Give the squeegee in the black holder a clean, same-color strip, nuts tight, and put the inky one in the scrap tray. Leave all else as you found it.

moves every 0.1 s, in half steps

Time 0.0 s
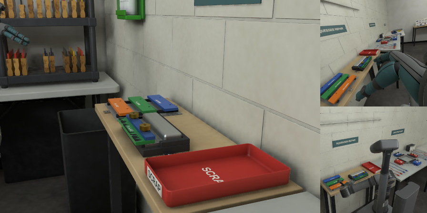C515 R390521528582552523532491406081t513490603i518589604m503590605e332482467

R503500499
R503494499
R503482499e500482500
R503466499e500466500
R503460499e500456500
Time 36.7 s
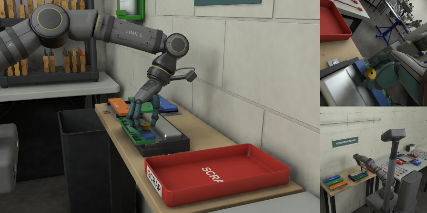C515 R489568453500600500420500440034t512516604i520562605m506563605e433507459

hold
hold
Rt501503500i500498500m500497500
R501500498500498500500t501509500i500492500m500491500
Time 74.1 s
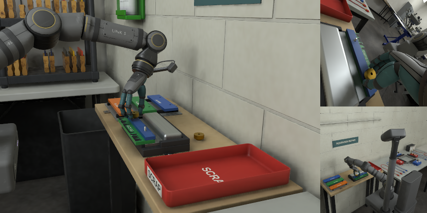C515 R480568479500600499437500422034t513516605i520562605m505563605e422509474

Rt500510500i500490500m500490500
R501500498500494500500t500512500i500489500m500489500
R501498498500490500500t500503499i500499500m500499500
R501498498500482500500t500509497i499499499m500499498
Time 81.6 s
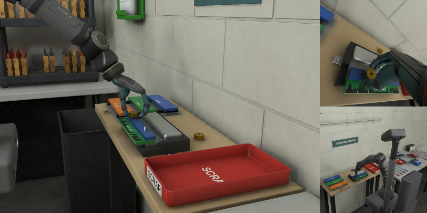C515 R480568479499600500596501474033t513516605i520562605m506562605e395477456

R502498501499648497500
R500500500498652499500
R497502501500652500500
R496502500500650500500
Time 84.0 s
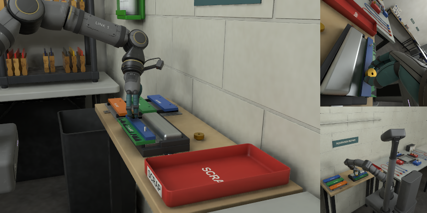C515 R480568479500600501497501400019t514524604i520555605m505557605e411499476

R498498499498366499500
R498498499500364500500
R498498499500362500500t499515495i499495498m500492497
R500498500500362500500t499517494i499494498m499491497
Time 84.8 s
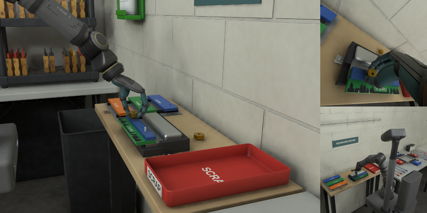C515 R480568479499600500600501493018t514525604i520555604m504557605e395476454

R501498498503408499500
R503498497501426498500
R503498497501434498500
R503498497501436498500
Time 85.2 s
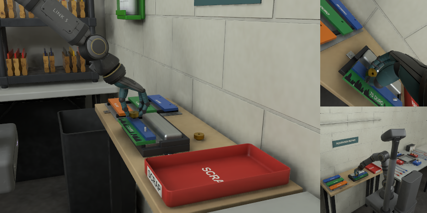C515 R479568479499600499593501536018t513525604i520555604m506557605e399474442

R503498497501436498500e529504449
R504498500500434500500
R504498500502432501500t498518494m499490496
R504498500502418501500
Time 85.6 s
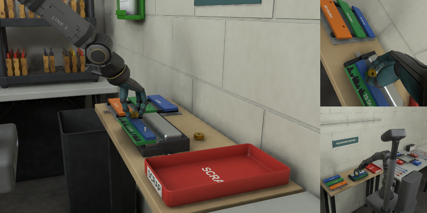C515 R479568479500600498574501568018t514525604i520555604m505557605e403475435

R504498500504398501500
R504496500504378501500
R504496500504368501500
R504498500504364501500
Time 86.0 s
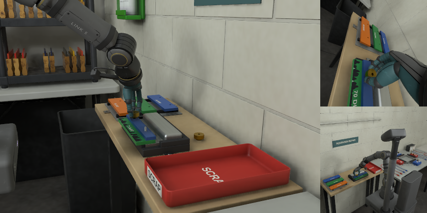C515 R479568479500600499526501597019t513524604i519554604m505556604e414480427

R504498500502362501500
R504498500502362501500
R504498500499362502500
R503500499499362502500
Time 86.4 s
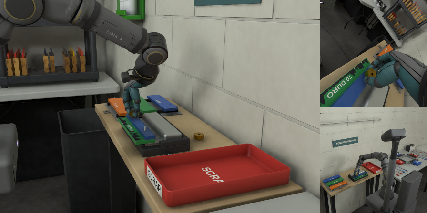C515 R480567479501600500451500587019t514524604i520554604m505556604e429492427

R503500499499362502500
R502500501499364502500
R502500501497364501500
R502500501497390501500t497520493i500495499
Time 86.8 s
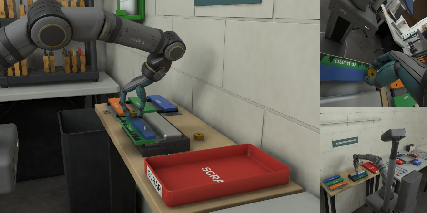C515 R480567478501600501404501528019t514524604i520554604m505556604e439505436

R499500502497430503500
hold
hold
hold
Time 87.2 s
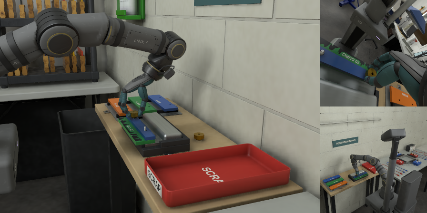C515 R480567478500600501400500498018t513525604i521554605m505557605e440509442

R497498501
R500498500500500500500
hold
hold
Rt497518493i499494498
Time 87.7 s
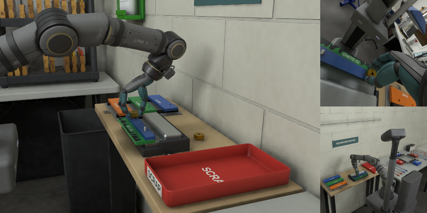C515 R481567478500600501400500498018t513525604i521554605m505557605e440509442

Rt497515495i499495498m500492497
R497498501497506501500t499506498i500498499m500497499
R497498503497514501500t500499500i500501500m500501500
R497498503497534501500t500499500i500501500
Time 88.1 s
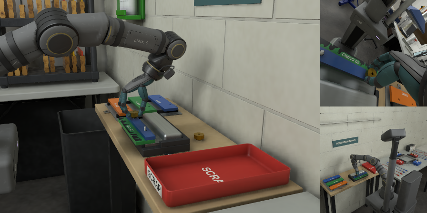C515 R480567478500600501400500499020t513524604i521555604m505558605e440509442

R497498501498558499500t500499500i500502500m500502500
R498500499498590499500t500499500i500502500m500502500
R498500499500620500500t500495500i500505500m500505500
R498500499501638503500t500494500i499506501m500503500
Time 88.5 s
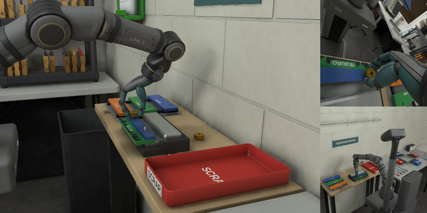C515 R480567479501600500409501542027t513520604i521558605m505561605e438503434

R499498497501648503500t500494500i499504501
R499498497501652503500t500497500
R499498497501654503500t500499500
R501500498502654501500t500501500
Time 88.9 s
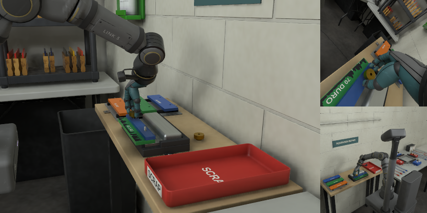C515 R480567479500600500470500595035t513515604i520562606m505563605e426488425

R501500496500654500500
R502502494500648500500
R500502494500640500500
R501500496500622500500
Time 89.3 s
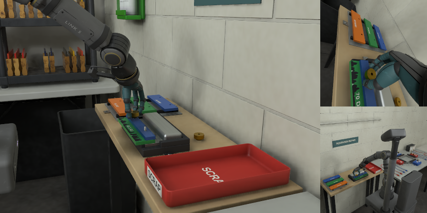C515 R480568479499600499551501586034t513516604i520562606m505563605e410477429

R503498497501598498500
R502496501501580498500
R502496501501568498500
R501496503501564498500
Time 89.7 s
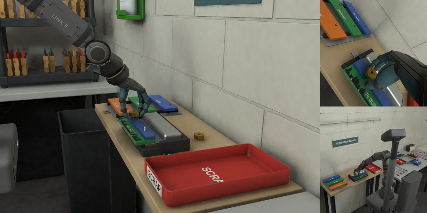C515 R480568479499600499587501550034t513516604i520562606m505563605e401474437

R501498503501564498500e471500551
R504498501501568498500
R504498500501570498500
R507496499499572497500
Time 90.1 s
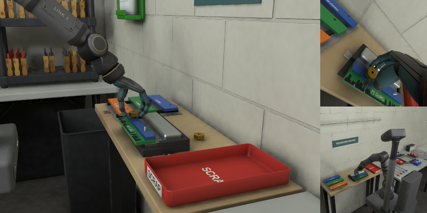C515 R479568479499600500599501516034t513516604i520562606m505563605e397475446

R504496500499586497500
R504496500499610497500
R504496500499632497500
R503496499499646497500
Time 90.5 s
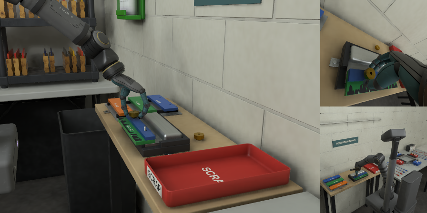C515 R480567479499600500592501461034t513516604i520562606m505563605e396478457

R500498500499650497500
R497500501500652500500
R497502501500652500500
R498504499500652500500
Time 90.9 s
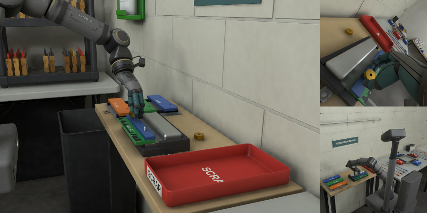C515 R481567479501600500530500405034t513516604i520562606m505563605e404490472

R498502499499650502500
R498502499501650503500
R498500499501624503500
R499498497501580503500
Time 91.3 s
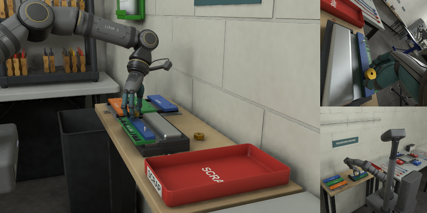C515 R480568479501600500451500413034t513516604i520562606m505563605e419505475

hold
hold
hold
hold
